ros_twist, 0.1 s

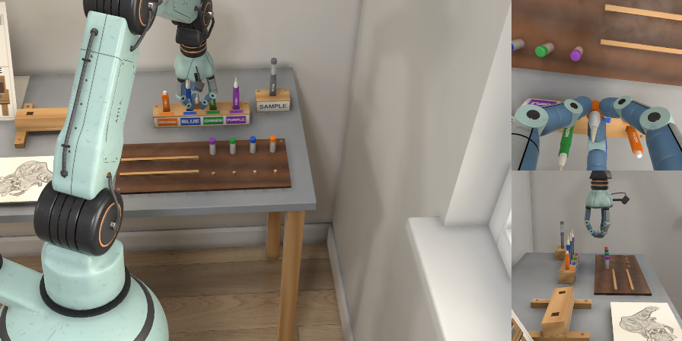R 488 53 945, 0 0 -100, -9 100 0, 8, tips 0 -14 147, 9 6 146, -10 6 146. Base. Camera -658 -606 2015, 65 29 -70, 41 -91 1

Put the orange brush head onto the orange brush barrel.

twist: {linear: {x: 0.059, y: 0.126, z: -0.005}, angular: {x: -0.01, y: -0.02, z: 2.08}}
gripper: {position: 0.000}
thumb: {thumb_x: 0.000, thumb_y: 0.000, thumb_z: 0.000}
index: {index_x: 0.000, index_y: 0.000, index_z: 0.000}
middle: {middle_x: 0.000, middle_y: 0.000, middle_z: 0.000}
cmd_vel: {linear: {x: 0.000, y: 0.000}, angular: {z: 0.00}}
